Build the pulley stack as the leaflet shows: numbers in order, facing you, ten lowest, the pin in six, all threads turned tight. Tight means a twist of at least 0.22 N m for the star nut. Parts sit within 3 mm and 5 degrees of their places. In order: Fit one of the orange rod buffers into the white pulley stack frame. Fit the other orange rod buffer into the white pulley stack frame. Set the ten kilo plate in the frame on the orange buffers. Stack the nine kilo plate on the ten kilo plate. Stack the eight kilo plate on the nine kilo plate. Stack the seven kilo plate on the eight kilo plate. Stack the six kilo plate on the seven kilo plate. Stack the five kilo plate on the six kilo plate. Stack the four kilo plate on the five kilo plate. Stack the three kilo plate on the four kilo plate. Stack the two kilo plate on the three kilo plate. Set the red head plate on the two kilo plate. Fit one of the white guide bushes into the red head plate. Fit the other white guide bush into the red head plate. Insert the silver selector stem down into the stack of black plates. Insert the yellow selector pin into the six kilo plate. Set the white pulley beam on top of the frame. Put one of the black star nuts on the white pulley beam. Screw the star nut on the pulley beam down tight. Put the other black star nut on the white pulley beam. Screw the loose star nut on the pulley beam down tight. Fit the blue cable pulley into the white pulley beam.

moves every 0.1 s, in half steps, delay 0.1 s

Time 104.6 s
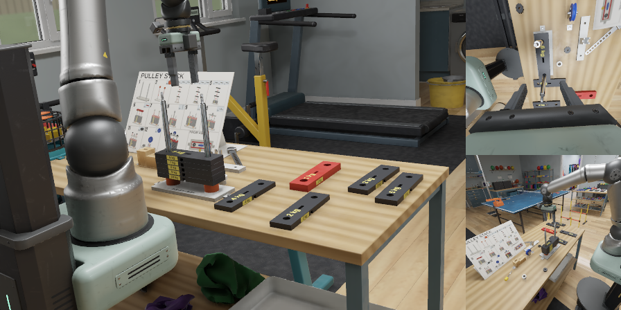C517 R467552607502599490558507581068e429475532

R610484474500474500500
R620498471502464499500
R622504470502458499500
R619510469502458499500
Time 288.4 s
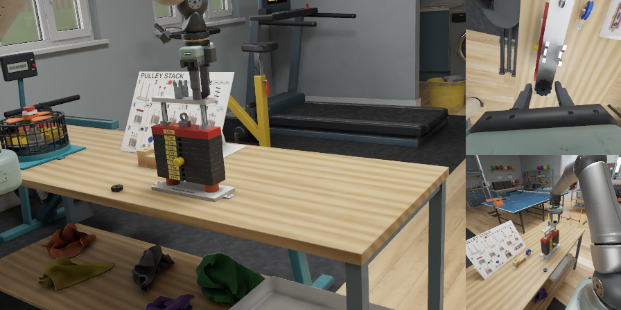C517 R475561596500600500535500594046e395468574

R500500500500500500460
R500500500500500500460
R500500500500500500467
hold
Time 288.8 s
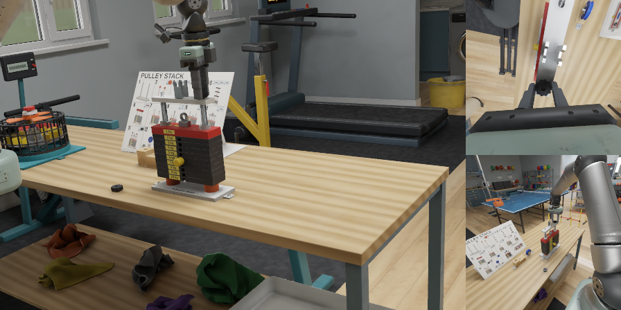C517 R475561596500600500535500594033e395468574

R500500500500512500500
R500500500500530500500
R500500500500552500500
R500500500500572500500
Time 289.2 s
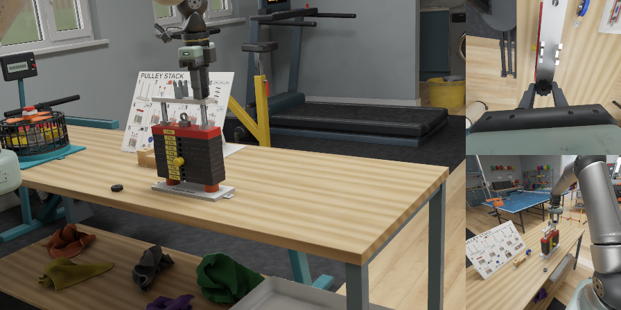C517 R475561596500600500545500590033e395467575

R500500500500574500500
R500500500500562500500
R500500500500548500500
R500500500498540501500
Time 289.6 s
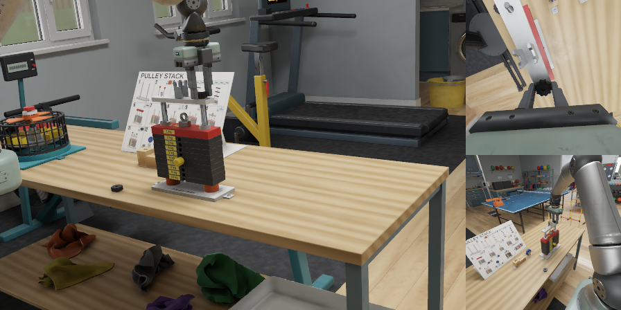C517 R475561596500600500582500557033e394467579

R500500500500536500500
R500500500500534500500
R502500499500534500500
R500500500500534500500
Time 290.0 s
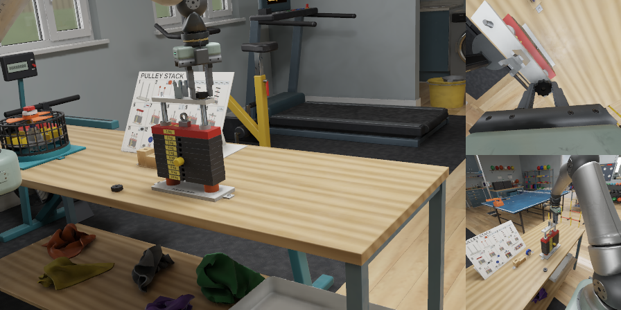C517 R475561596500600500595500533033e393467581

R501500502500524500500
R501500502500512500500
hold
hold
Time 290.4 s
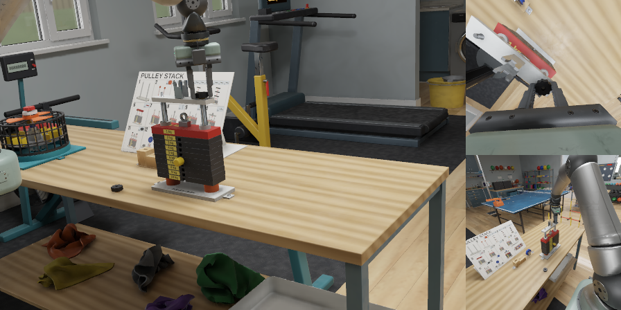C517 R475561596500600500599500516032e393468583

R501500502500516500500
R501500502500526500500
R501500502500520500500
hold
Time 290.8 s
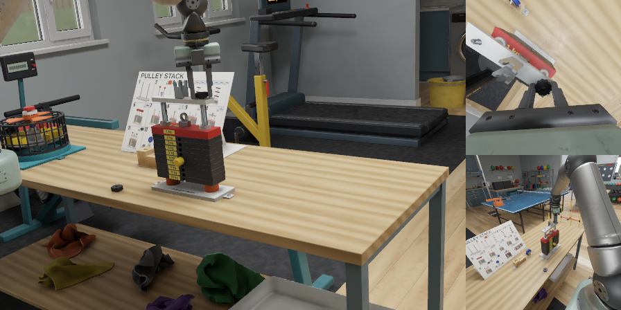C517 R475561596499600500600501506032e393468584

hold
R501500502500504500520
hold
R500500500
